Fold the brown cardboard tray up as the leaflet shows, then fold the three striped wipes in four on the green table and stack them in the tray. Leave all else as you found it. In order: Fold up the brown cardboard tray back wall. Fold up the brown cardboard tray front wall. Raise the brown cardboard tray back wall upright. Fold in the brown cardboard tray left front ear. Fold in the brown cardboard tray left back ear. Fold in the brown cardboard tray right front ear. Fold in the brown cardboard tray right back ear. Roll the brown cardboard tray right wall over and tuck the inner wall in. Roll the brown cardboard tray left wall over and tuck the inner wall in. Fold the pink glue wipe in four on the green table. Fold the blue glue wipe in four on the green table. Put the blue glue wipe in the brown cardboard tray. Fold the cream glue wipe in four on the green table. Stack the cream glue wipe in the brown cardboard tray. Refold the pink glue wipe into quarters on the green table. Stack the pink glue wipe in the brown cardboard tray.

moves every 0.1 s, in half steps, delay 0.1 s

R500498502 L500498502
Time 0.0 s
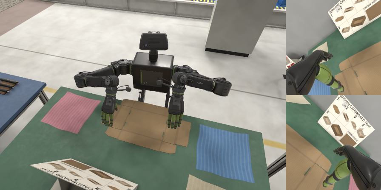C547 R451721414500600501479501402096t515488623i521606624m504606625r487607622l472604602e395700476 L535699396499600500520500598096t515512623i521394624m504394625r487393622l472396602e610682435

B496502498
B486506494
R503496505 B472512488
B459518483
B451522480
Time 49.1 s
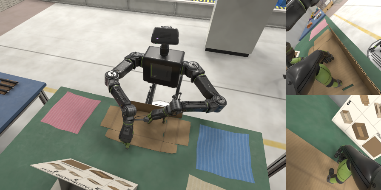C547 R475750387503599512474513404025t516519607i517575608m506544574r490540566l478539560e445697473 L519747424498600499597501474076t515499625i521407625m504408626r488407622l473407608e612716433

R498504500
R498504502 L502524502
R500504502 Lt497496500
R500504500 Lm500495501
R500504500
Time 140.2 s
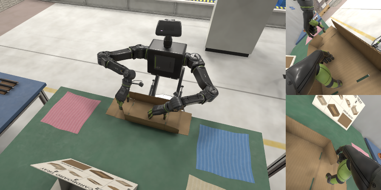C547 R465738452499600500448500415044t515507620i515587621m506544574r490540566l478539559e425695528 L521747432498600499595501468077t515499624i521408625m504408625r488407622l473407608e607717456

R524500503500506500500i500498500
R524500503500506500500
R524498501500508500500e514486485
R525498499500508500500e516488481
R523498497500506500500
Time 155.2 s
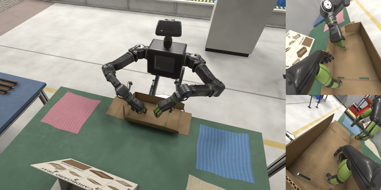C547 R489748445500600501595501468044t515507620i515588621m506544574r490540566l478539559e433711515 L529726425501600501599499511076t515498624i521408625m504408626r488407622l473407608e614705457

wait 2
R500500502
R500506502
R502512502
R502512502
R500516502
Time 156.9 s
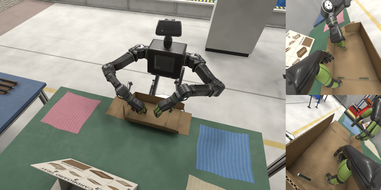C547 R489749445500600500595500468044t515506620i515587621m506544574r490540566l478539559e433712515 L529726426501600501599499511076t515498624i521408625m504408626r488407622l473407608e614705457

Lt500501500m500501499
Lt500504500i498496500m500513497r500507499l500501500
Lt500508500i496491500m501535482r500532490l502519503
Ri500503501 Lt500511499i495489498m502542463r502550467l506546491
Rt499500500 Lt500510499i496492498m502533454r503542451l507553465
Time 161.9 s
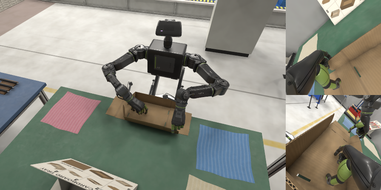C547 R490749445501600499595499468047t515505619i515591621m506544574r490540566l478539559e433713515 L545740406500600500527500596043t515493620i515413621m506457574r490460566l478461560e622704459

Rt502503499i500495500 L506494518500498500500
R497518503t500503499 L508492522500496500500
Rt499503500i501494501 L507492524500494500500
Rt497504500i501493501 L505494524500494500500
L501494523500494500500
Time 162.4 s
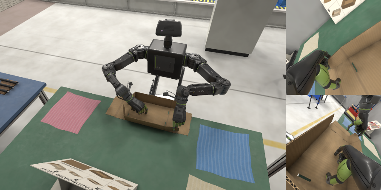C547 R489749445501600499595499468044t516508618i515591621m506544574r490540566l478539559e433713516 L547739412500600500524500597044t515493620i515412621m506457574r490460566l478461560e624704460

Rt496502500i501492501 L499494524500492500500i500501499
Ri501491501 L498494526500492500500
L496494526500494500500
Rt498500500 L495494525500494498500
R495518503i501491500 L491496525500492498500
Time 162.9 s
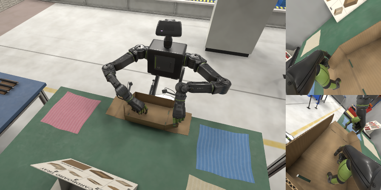C547 R490749445502600499595498468041t514510618i515589621m506544574r490540566l478539559e433713516 L547738418499600500517500598044t515493620i515412621m506457574r490460566l478461560e625704460

Ri501491500 L489496524500492500500i500502500
Ri501490500 L489496524500494500500e490488498
Rt499500500 L487496524500494500500
Rt499500500 L485496521500494500500i500503501
L484496519500492500500
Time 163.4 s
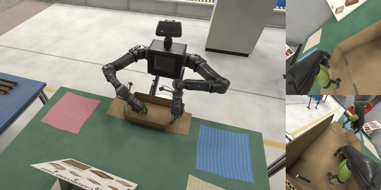C547 R490749445502600499595498468041t513510618i515589621m506544574r490540566l478539559e433713515 L544737424500600500510500599044t515493620i515412620m506457574r490460566l478461560e622702459

Ri501490501 L482496519500492500500
Rt500499500 L480496518500494500500
Rt501500500i501489501 L480496518500494500500
R493520505 L478496516500494498500i501502500
L479498514500494498500
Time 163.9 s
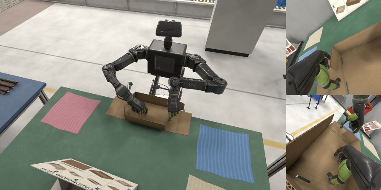C547 R490749445502600499595498468041t513509618i515588621m506544574r490540566l478539559e433713515 L539737428500600500504500600043t515493620i515413621m506457574r490460566l478461560e617701458

L477498513500494500500
Ri501489500 L477498511500492500500
L476498509500492500500i500501500
Rt502500500 L474498507500494500500
L474498505500494500500i500500499
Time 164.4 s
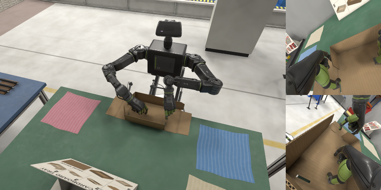C547 R490749445502600499595498468041t513510618i515588621m506544574r490540566l478539559e433714516 L533736431500600500497500600043t515493620i515414621m506457574r490460566l478461560e609700456

L474500505500494500500
Rt502501500i501489500 L475500503500494500500
L475500501500494500500
Rt503501500i502488500 L476500499500494500500i501500501
L478500499
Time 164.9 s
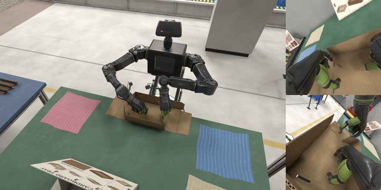C547 R490749445502600499595498468041t514510618i515588621m506544574r490540566l478539559e433714516 L527737431500600500491500600043t515493620i515413620m506457574r490460566l478461560e601700455

L482498498498498500500
Rt502500500 L488498499
Ri501489500 Li500499500
Rt502499500 L500498502500500500500
hold
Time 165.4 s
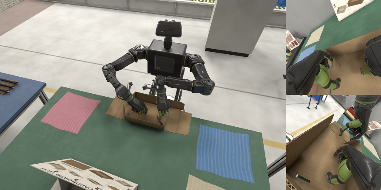C547 R490749444502600499595498468040t515511618i515587621m506544574r490540566l478539559e433713516 L523737431500600500489500599044t515493620i515413621m506457574r490460566l478461560e597700455

hold
L498500500
hold
Rt502500500 Li500501500
L500498502
hold
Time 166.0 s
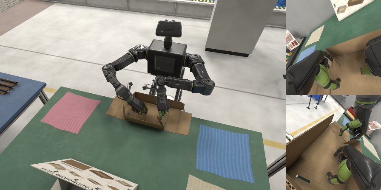C547 R490749444502600499595498468040t515510618i515587621m506544574r490540566l478539559e433714516 L524737431500600500489500599044t515493620i515412621m506457574r490460566l478461560e597700455

Ri501490501
hold
hold
Li499500500
Rt500500501
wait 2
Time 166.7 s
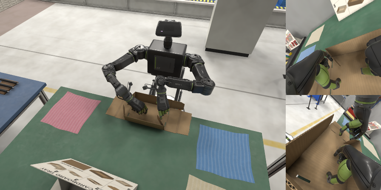C547 R490749445502600499595497468040t516510618i515587621m506544574r490540566l478539559e433714516 L524737431500600500489500599044t515493620i514413621m506457574r490460566l478461560e597700455

Rt499499500i501490500
Li501500500
Rt498499500
Ri501491500 Li501500499
L502496502
Rt498500500 L509490504500504500500
L520480504500506500500i501500500
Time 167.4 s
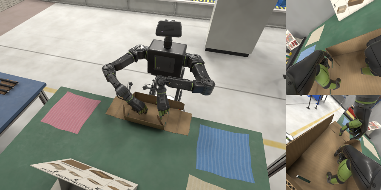C547 R490749445502600499595498468040t515510618i515587621m506544574r490540566l478539559e433714516 L524737431500600500489500599044t515493620i515413620m506457574r490460566l478461560e597700455

L527472506500508498500
Rt498499500 L531470507500512498500e542484505
Ri502492500 L534468505502518500500i500500501e547480508
Rt498500500 L534468505502522500500e551490509
L533470509500524500500e549494511
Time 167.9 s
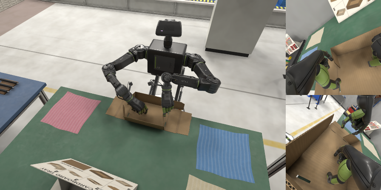C547 R490749445502600499595498468040t514510618i515587621m506544574r490540566l478539559e433713516 L531730432500600500500500600044t515493620i516413620m506457574r490460566l478461560e606696456

Ri502492501 L532478513500526500500
L531488519500528500500
L529496525500530500500
L529498527500532500500
L531500529500532498500
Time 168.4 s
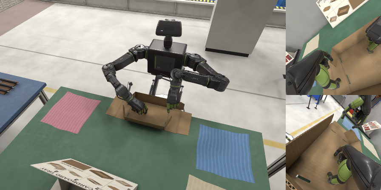C547 R490749444502600499594498467040t514510618i515587621m506544574r490540566l478539559e433713516 L540725436500600500525500597044t515493620i515413621m506457574r490460566l478461560e621697459

Ri501492501 L531500529500532498500
Rt500500501 L529500529502532500500
L529500527502530500500
L529502527500530500500
L529502529500532500500
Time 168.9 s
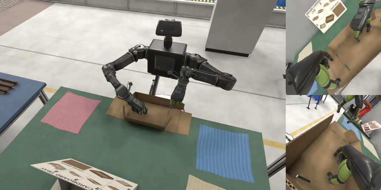C547 R490749445502600499594498467040t514511618i515587621m506544574r490540566l478539559e433713516 L549726444500600500553500585044t515493620i515413621m506457574r490460566l478461560e635700465

Rt500499500 L525500526500528500500
L519500518500520500500
L510498512502514500500
Rt500499500
hold
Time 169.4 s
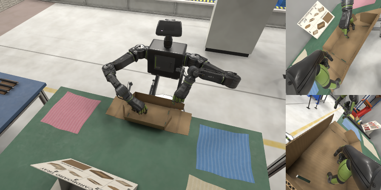C547 R490749445502600499595498467040t513510618i515587621m506544574r490540566l478539559e433713516 L555726449500600500570500571044t515493620i515413621m506457574r490460566l478461560e644703471

hold
Ri501493500
hold
L496500499
hold
Rt501499500
hold
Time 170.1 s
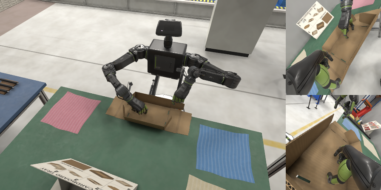C547 R490749445502600499595498468040t513510618i515587621m506544574r490540566l478539559e433713516 L555726449500600500571500571044t515493620i515413621m506457574r490460566l478461560e644703471

hold
L498506502
Ri501494501 L498514502
L500522502500502500500
Rt502500500 L500526502498504500500
L500528502498504500500
L498530502500504500500
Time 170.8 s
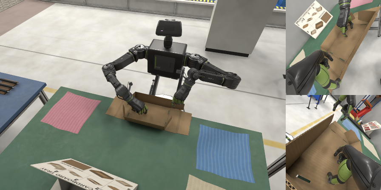C547 R490749445502600499595498468040t514510618i515587621m506544574r490540566l478539559e433713516 L555731449500600500572500570044t515493620i515413621m506457574r490460566l478461560e645705472

L496530499
L497528497e503502505
L497522497e503500503
L497514497e500506500
L495506493
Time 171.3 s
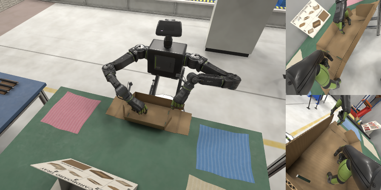C547 R490749445502600499595498468040t514510618i515587621m506544574r490540566l478539559e433713516 L555739449500600500573500569044t515493620i515413621m506457574r490460566l478461560e647707473

L496500489500502500500
Rt502500500 L495494485
L492492480500504500500
L491492478500506500500t499500500
L489494477500508500500
